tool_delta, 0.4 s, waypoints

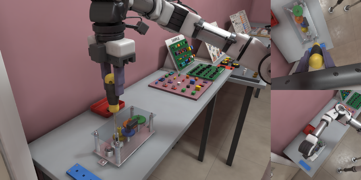R -52 218 453, 2 100 2, 71 0 -70, 33. Base. Camera 1275, 0 44 90, 100 -1 0

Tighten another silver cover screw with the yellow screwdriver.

R500501500503500387491
